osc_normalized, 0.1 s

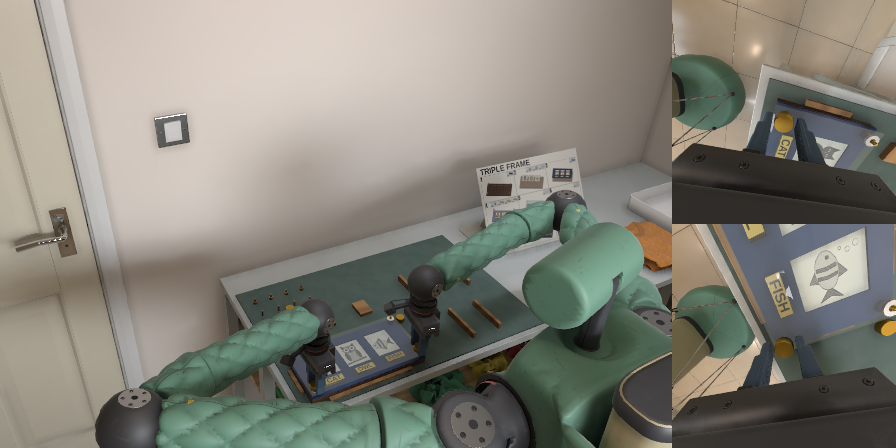R 513 8 58, 0 0 -100, 99 -15 0, 32. L 517 305 58, 0 0 -100, 100 4 0, 32. Base. Camera -443 774 1188, 74 -40 -53, -47 -88 1

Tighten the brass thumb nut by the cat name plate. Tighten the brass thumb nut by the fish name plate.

[0.000, 0.000, 0.000, 0.000, 0.000, 0.000, 0.41, 0.000, 0.000, 0.000, 0.000, 0.000, 0.000, 0.42, 0.000, 0.000, 0.000]
